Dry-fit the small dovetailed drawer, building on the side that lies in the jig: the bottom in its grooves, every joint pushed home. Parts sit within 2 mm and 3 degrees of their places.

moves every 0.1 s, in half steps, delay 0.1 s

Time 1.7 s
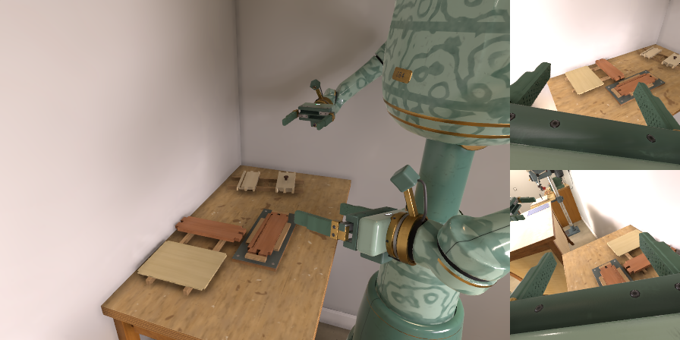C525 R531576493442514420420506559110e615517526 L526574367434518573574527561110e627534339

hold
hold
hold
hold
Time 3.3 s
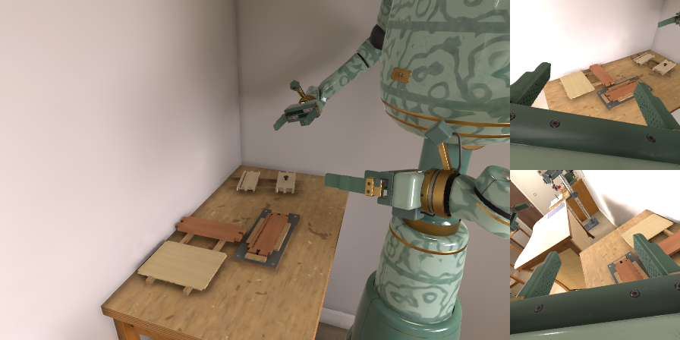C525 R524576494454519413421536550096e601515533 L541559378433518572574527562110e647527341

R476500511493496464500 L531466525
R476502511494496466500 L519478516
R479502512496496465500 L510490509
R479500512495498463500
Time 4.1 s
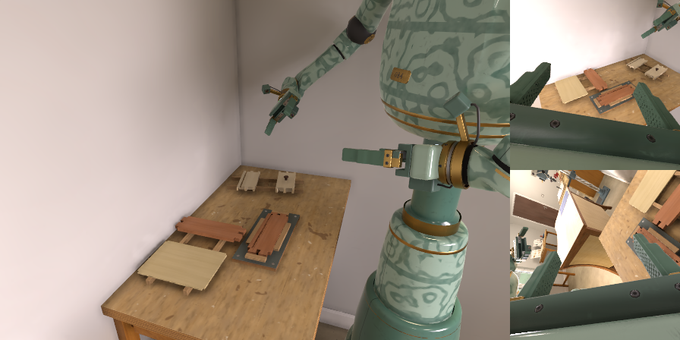C525 R515576500469533411453576545096e585510539 L546554382433518572574527562110e653524344

R482498515502506465500
R480496516502508465500
R481496518502508465500
R483498517502508465500
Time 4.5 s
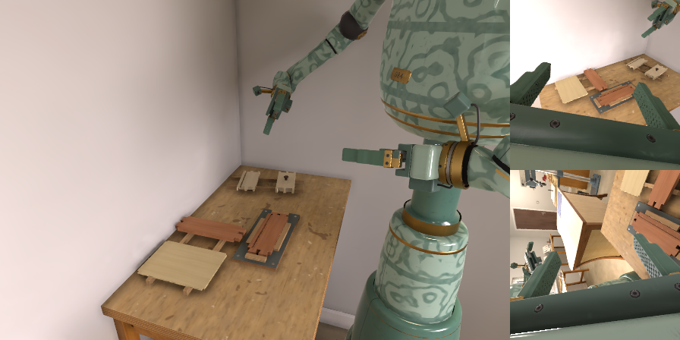C525 R510575504475542413478585547096e579506541 L546554382433517572574527562110e653524344

R483496517504510464500
R484494519504512466500
R484494519504514466500
R484494519504514466500
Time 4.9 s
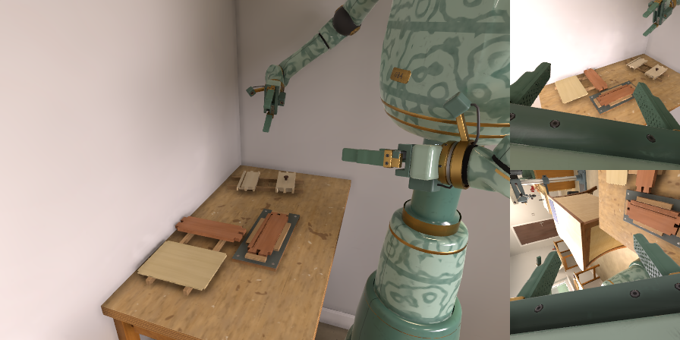C525 R507575508479549415502587550096e575504542 L546554382433517572574527562110e653524344

R484494519503514469500
R484492519503516469500
R484490521505518468500
R485492518505518468500
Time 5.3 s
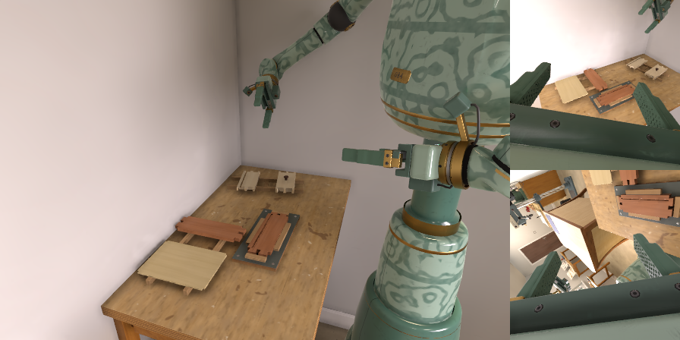C525 R503573513482557420533580550096e571499543 L546554382433517572574527562110e653524344

R485492518505518468500
R484490521506518470500
R486490520504520471500
R486488520504520471500
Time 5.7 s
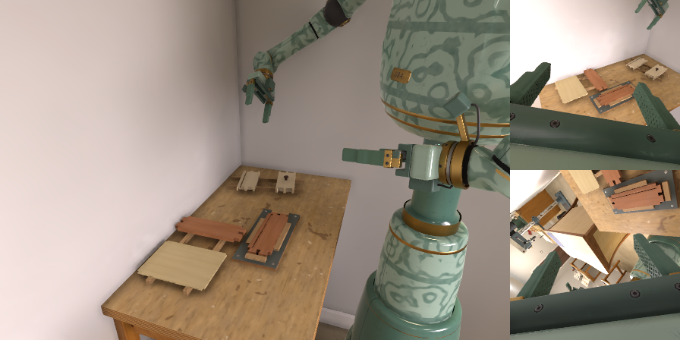C525 R500571517484563424558568545096e567496544 L546554382433517572574527562110e653524344

R486488520507522472500
R486488520507522472500
R486488520505522473500
R486488520505522473500
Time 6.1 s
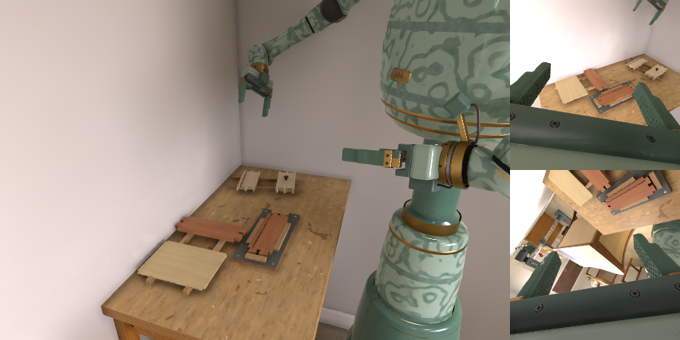C525 R497569521486569429576554537096e565494545 L546554382433517572574527562110e653524344

R488486519505524473500
R489486521505524474500
R488486519505524474500
R488486519505526474500
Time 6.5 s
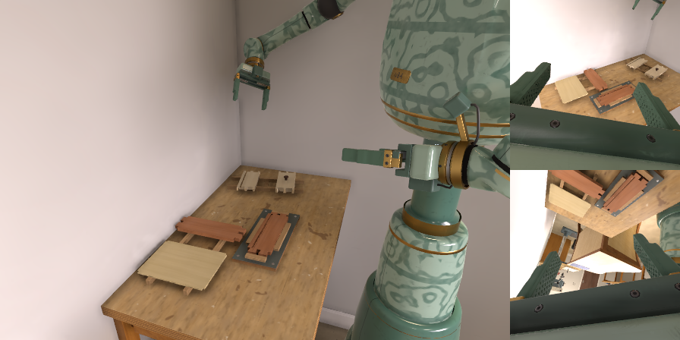C525 R494565526488575434592533521096e562491545 L546554382433517572574527562110e653524344

R488486519505526474500
R488484519504526477500
R488484519504526477500
R491486521504526477500
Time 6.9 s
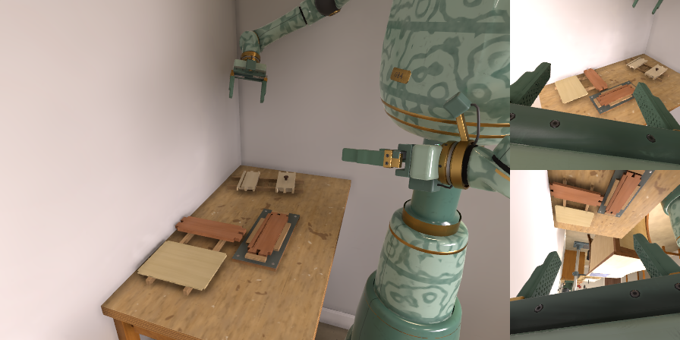C525 R492563530489578439598517504096e560489545 L546554382433517572574527562110e653524344

R491486516505522479500
R492488514504518483500
R493492511502514489500
R496494508502510493500
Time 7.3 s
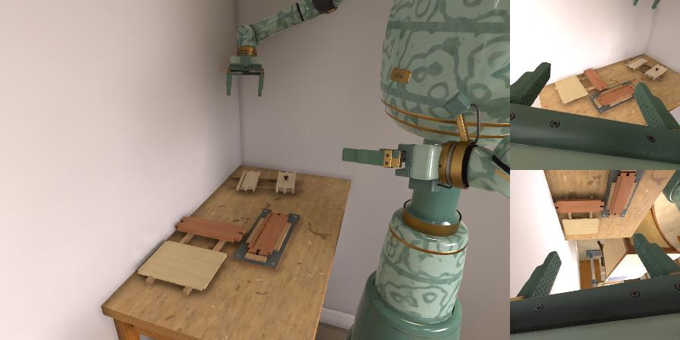C525 R490560534491581443599502488096e558487545 L546554382433517572574527562110e653524344

hold
hold
R500500500500500500500
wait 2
R502504499 L500502500e499502492
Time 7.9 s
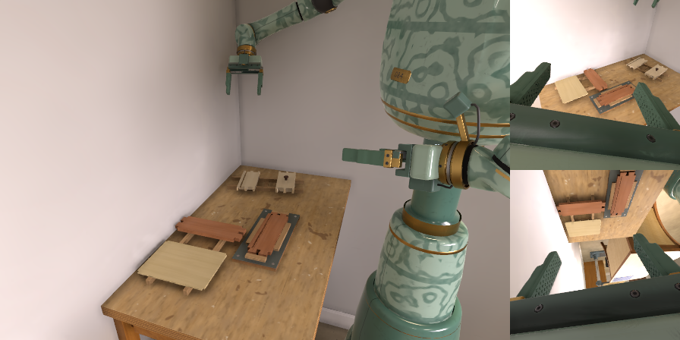C525 R489559535491582443599500485096e558487545 L546554382433517572574527562110e653524344

R502512499e500512500 L500510500e499506479
R499518498e500520500 L499520498e497514474
R499526498e500528500 L501528497e497522474
R500534500e500534500 L502534499e497530475
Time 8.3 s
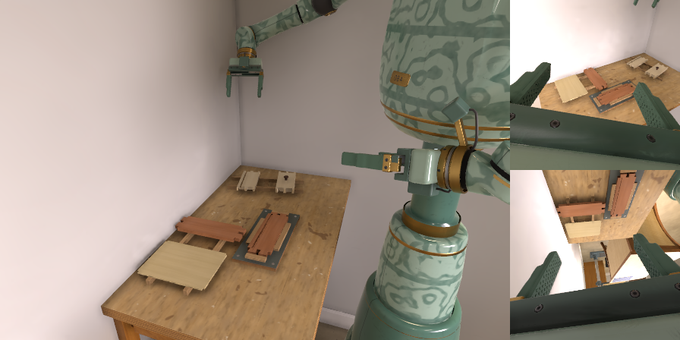C525 R489563534491582443599500485096e558491545 L545557382433517572574527562110e652527339

R500542500e497540499 L500542500e496534478
R500548500e497544497 L500548500e494536483
R500548500e497544497 L502548499e495536487
R500542500e497540499 L500542500e498538488
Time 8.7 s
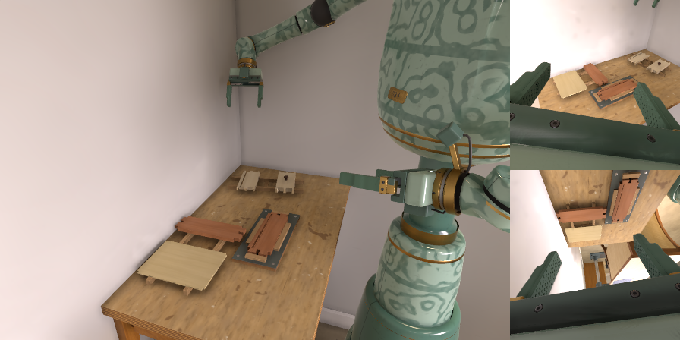C525 R489573534491582443599500485096e557500544 L546567382433517572574527562110e651535335

R500538500e501538502 L500538500e498538488
R500540500e500540500 L500540500e498538490
R502540499e500540500 L502540499e498538490
R500540500e500538500 L502540499e498538490
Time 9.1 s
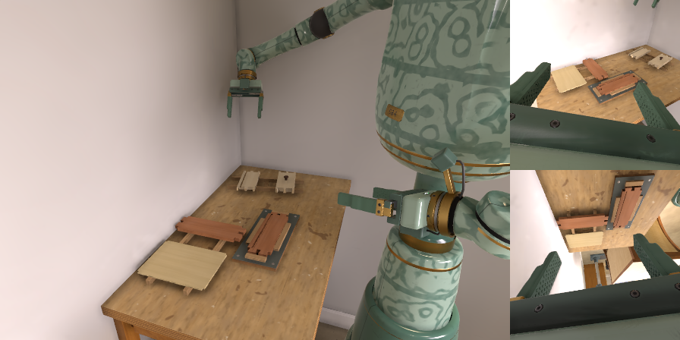C525 R489581534491582443599500485096e557507544 L545575382433517572574527562110e650542333

R500540500e498540501 L500542500e497538493
R500538500e500540500 L500540500e497538493
R500536500e501538502 L500536500e499536492
R500540500e498538501 L500540500e497538493
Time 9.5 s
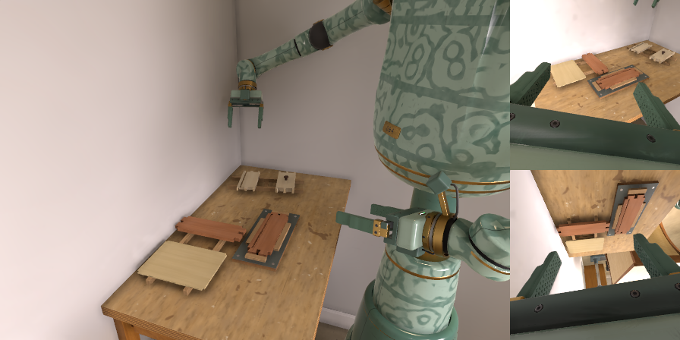C525 R489590534491582443599500485096e557516544 L546585382433517572574527562110e650550331

R500540500e498538501 L500540500e497538493
R500542500e500542500 L500542500e498538494
R502540499e500540500 L500540500e498538494
R502538499e501538502 L501538497e498536494
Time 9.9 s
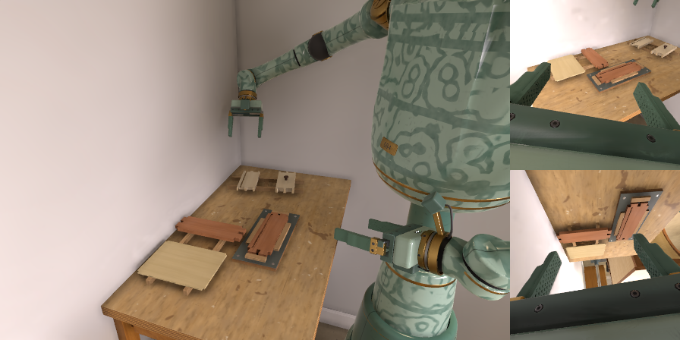C525 R489599534491582443599500485096e557525544 L545594382433517572574527562110e649558330

R500536500e499536503 L502536499e500536494
R500538500e498538501 L500540500e498538494
R500536500e499538503 L500538500e498536494
R500538500e498538501 L500538500e498536494
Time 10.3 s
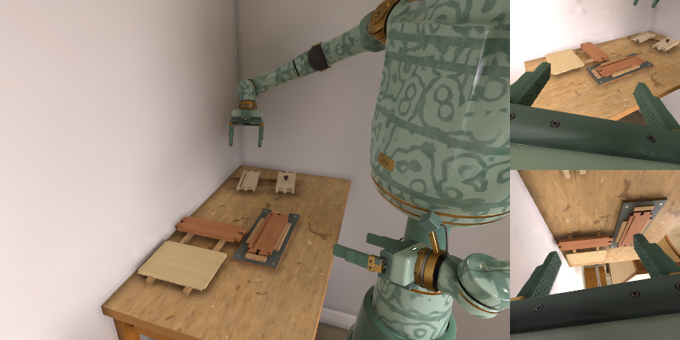C525 R489609534491582443599500485096e557535545 L545604382433517572574527562110e649569328

R500540500e498538501 L502538499e498536494
R500538500e499538503 L500538500e498536494
R502536499e501536502 L500538500e498536494
R502534499e499534503 L500536500e498534494
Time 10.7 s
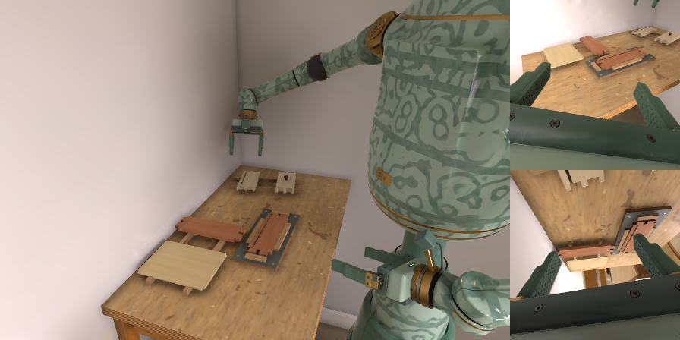C525 R489617534491582443599500485096e557543545 L545612382433517572574527562110e648577327

R500536500e498536501 L502536499e499534496
R500538500e498536501 L500538500e499536496
R502538499e499536503 L500536500e498536494
R500536500e499536503 L500536500e497534493
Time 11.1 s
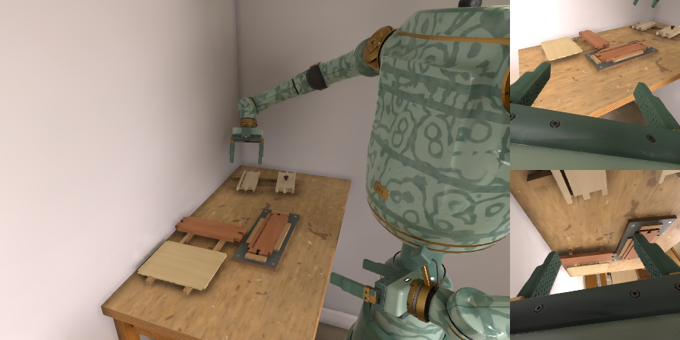C525 R489626534491582443599500485096e557551546 L545620382433517572574527562110e648584326

R500532500e499532503 L502534499e498532490
R500526500e502526506 L502526499e498530488
R500518500e502520506 L500518500e498522490
R502508499 L500510500e498510494
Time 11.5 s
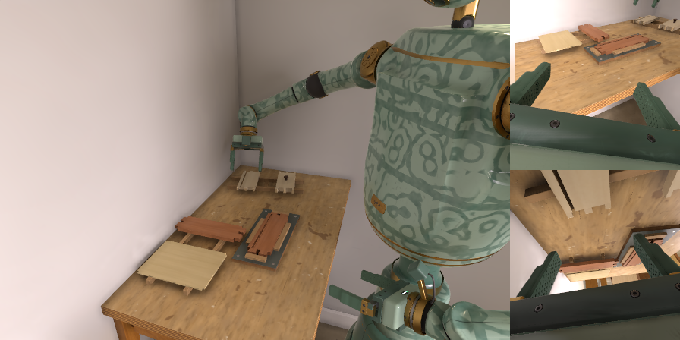C525 R489632534491582443599500485096e557556546 L546627382433517572574527562110e648589324

hold
hold
L500500500
hold
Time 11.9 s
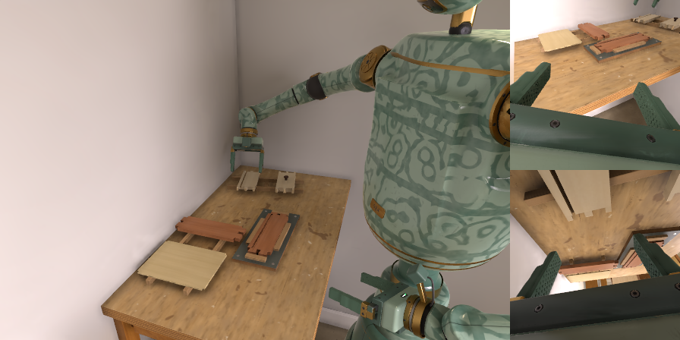C525 R489633534491582443599500485096e557557547 L546628382433517572574527562110e647591323

hold
R501512502
R500524504
R498540507499502498500
R499552509
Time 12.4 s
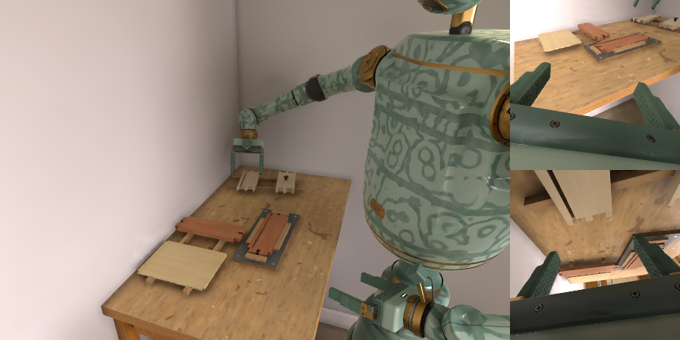C525 R489637535491582443599500485096e555561544 L546628382433517572574527562110e647591323

R500552506
R500548504
R501542502
R500534500
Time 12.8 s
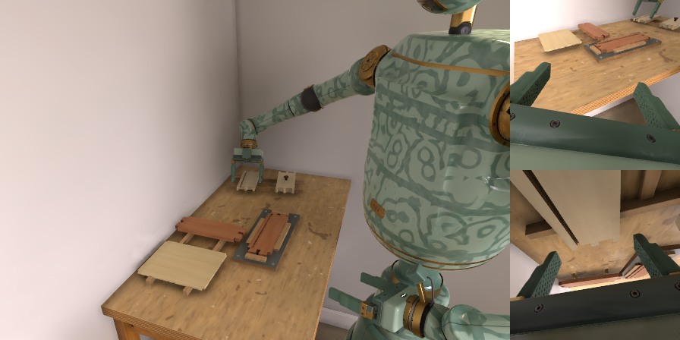C525 R489648536491581443599499484096e550568538 L546628382433517572574527562110e647591323

R501524502
R501514502
R500506500
R500502500
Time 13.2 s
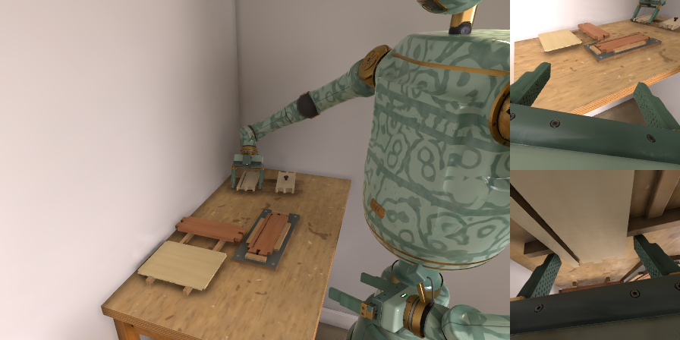C525 R489652537491582443599499484096e547571535 L546628382433517572574527562110e647591323

hold
hold
R500500500502500499460
R500500500502500499460
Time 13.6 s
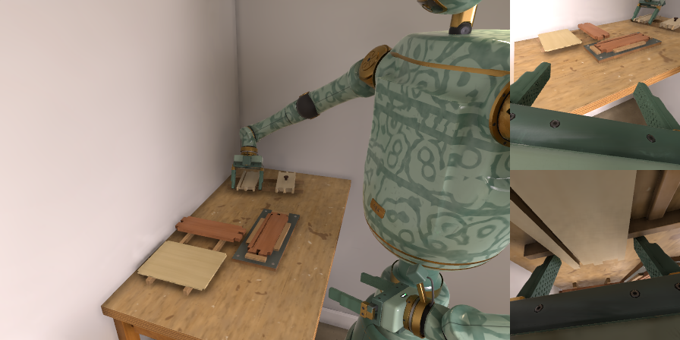C525 R489652537491582443599499484096e547571535 L546628382433517572574527562110e647591323

R500500500500500500460
R500500500500500500460
R500498500500500500490
R500490500500500500490
